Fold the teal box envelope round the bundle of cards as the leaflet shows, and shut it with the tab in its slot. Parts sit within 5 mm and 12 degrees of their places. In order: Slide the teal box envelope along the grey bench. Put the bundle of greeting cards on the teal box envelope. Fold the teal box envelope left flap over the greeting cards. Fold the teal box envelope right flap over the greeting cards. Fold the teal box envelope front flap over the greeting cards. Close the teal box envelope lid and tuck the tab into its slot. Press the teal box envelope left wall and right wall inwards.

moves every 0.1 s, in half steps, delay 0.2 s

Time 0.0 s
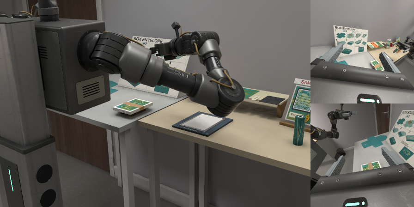C519 R492563625425521563565506576110e554583531 L393544699596517523525488404110e298581657

hold
B500500498
B500500493
B500500485
B500500476
R503500499 L503500499 B500500468
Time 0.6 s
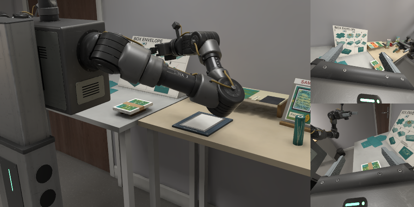C519 R493563624426521564566506575110e554583530 L395544699596517522524488404110e299581658

B500500461
L503500499 B500500455
R501500498 B500500448
L503498499 B500500441
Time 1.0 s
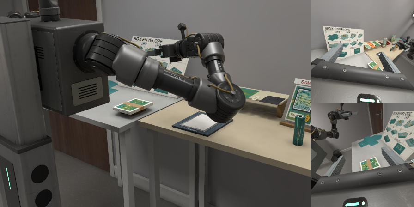C519 R500563615432521570573506568110e552583517 L409544700598517512514488402110e308581667

L503498499 B500500436
R501500498 B500500431
B500500427
B500500422
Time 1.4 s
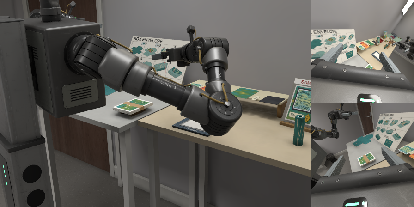C519 R510563598446521581584506554110e545583493 L436544697598517495497488401110e329581682

R501500498 B500500420
L501500498 B500500415
B500500414
B500500413
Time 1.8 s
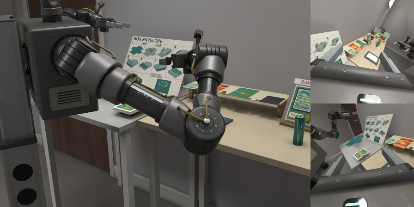C519 R519563573465521591594506534110e529583464 L469544686595517473475488404110e361581695

B500500412
B500500413
B500500414
B500500415
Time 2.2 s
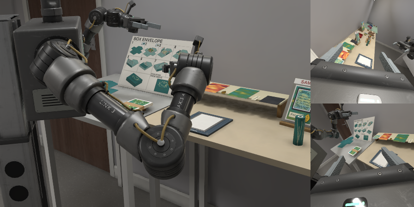C519 R521563544489521597599506509110e504583436 L502544666585517450451488413110e399581702

B500500417
B500500422
B500500425
B500500429
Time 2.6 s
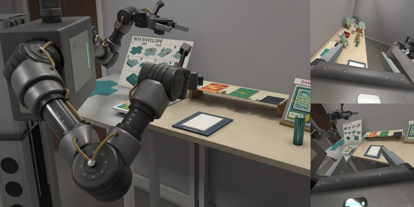C519 R517563516513521597599506485110e474583415 L527544639570517431432488428110e437581699

B500500434
L499500502 B500500439
B500500446
B500500452
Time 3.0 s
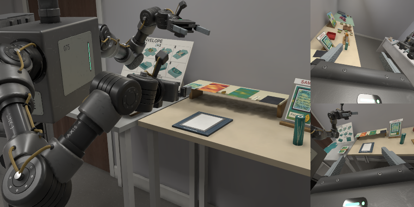C519 R508563494533521592594506465110e444583404 L543544613555517418419488443110e467581689

R499500502 B500500459
L499498502 B500500466
R501500503 B500500473
L499500502 B500500481
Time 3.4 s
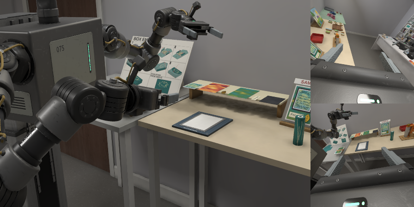C519 R500563481545521587588506453110e423583400 L550544594544517412412488454110e487581679

B500500489
R501498503 L499500504 B499500496
B494500500
R499500502 B487500501
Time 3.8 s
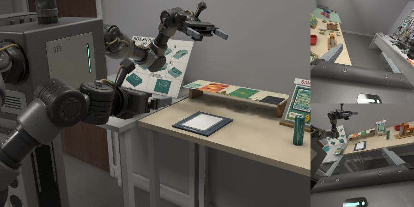C519 R496563477549521585586506449110e414583400 L552544587539517410410488459110e495581674

B479500501
B471500501
B463500501
B457500500
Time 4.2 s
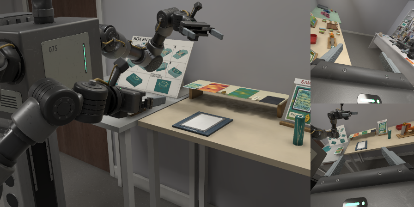C519 R491563480549521585586507449110e410583402 L547544591539517410410488459110e490581676

B450500500
R497498501 B444500500
B439500501
B435500501
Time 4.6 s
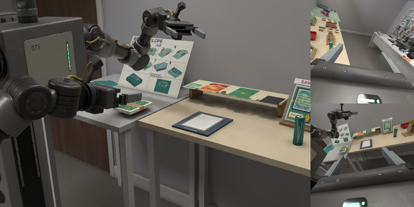C519 R475563489549521585586507449110e395583410 L530544599539517410410488458110e475581685

B430500501
B429500500
L500500500 B426500500
B426500500
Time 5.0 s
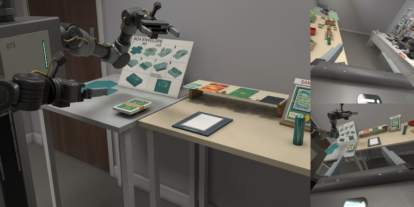C519 R450563502548521585586506449110e372583422 L505544613540517410410488458110e451581697

B425500500
B427500501
B428500501
B431500501
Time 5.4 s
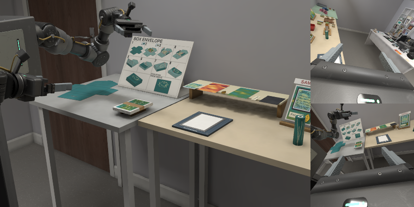C519 R422563516548521585586506449110e344583437 L478544627540517410410488458110e423581711

B433500500
B439500500
B443500500
B448500500
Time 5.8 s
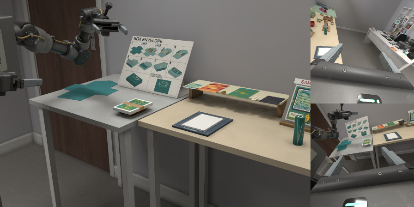C519 R397563530548521585586506449110e318583450 L452544641540516410410488458110e397581725

B456500500
B462500500
B470500501
B477500501
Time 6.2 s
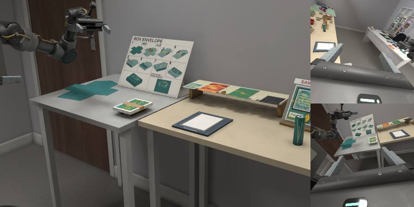C519 R378563539548521585586506449110e299583460 L433544650540516410410488458110e377581735

B485500500
hold
B498500504
B500500512
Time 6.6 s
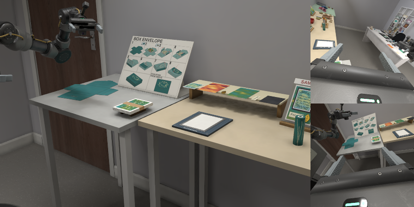C519 R371563543548521585586506449110e290583465 L426544654540516410410488458110e368581740

B500500524
R499498504 B500500535
L498500506 B500500545
R501500503 B500500554
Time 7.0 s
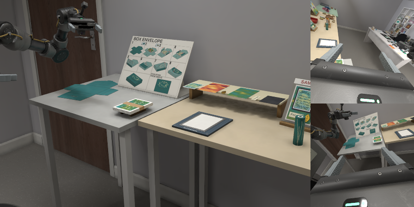C519 R374563547544521587588506453110e294583465 L424544660544517412412488454110e364581743

B500500562
L499500502 B500500569
B500500575
B500500579
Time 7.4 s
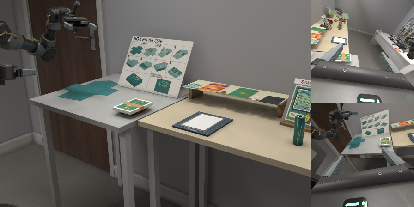C519 R384563564530521593595506468110e316583469 L415544683558517420421488440110e343581754

R499500502 B500500582
B500500583
B500500583
B500500582
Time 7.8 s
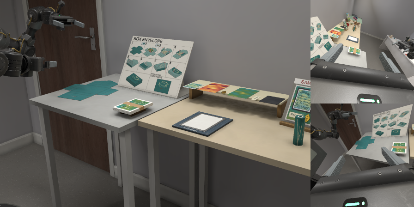C519 R392563589508521597599506491110e348583481 L395544713574517435436488424110e310581764

B500500578
B500500573
B500500569
B500500562
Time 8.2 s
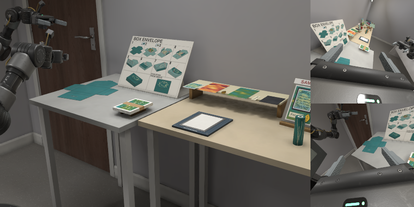C519 R395563616485521596599506514110e377583501 L369544737587517454456488411110e274581767

B500500553
B500500544
B500500533
R501500496 L503500497 B500500523
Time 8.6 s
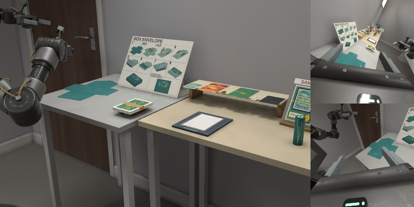C519 R393563635468521592595506531110e396583521 L346544750594517470472488405110e246581764

B500500512
R501500496 L503498497
hold
hold
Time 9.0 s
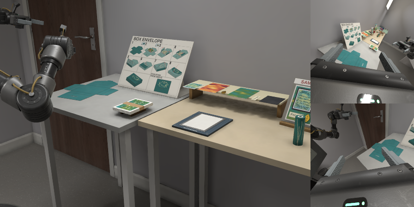C519 R392563642463521590593506536110e403583529 L338544754596517475477488403110e235581761

L500500500
hold
hold
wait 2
L503502499497500501500
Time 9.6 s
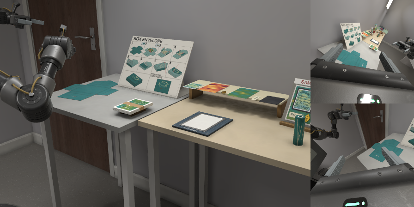C519 R392563641463521591593506536110e403583529 L339544753595517475477488403110e235581761

L506506500495500502500
L511508500493500502500e510506502
L513512499489502502500e517514500
L519518496485502505500e521514502
L526522495480502507500e523512502
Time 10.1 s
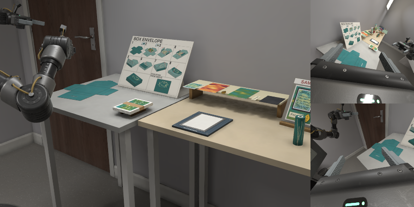C519 R392563641463521591593506536110e403583529 L340545753595517475477485404110e236581761

L531526493480502507500e526512504
L536528490477504508500e531514503
L540532485474506511500e537518504
L546534481472506513500e544518504
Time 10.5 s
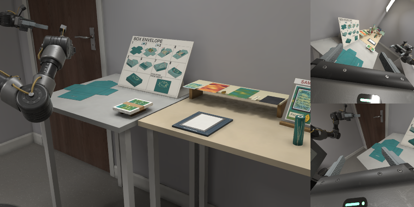C519 R392563641463521591593506536110e403583529 L345549752594517471476473407110e241584761

L550538476471506514500e548518503
L554540471470506516500e551516502
L559544465469508520500e557514503
L562544457469510520500e563512503
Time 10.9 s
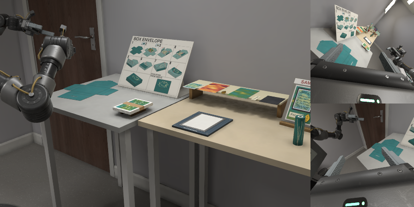C519 R392563641463521591593506536110e403583529 L354556749591519464476454415110e249587762

L564546450470510523500
L567548442473510526500
L568548434473512530500e575496505
L568550430477512532500e580490505
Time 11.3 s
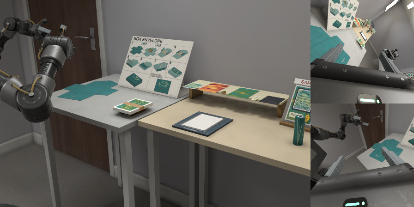C519 R392563641463521591593506536110e403583529 L366565741586522454479434428110e261589763

L563550426481510533500e578484502
L561552421484510537500e584480500
L557554419487510538500e584472500
L551558423493508540500e584466500
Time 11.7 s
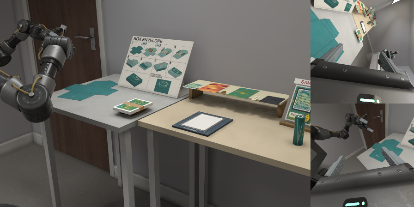C519 R392563641463521591593506536110e403583529 L379574728576531443489420442110e277588764

L544560425498506540500e582460497
L537560433504504540500e583454496
L531560441508502540500e579448494
L526562454512500541500e576442493
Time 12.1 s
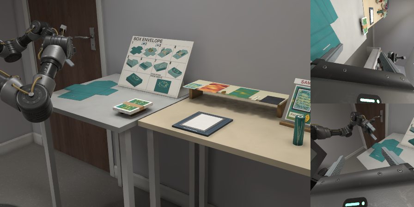C519 R392563641463521591593506536110e403583529 L390586712562546436508415447110e293582764

L521564467517496539500e572436491
L515562482522492536500e566432489
L511558500525488535500e561432487
L507552516528486532500e554426487
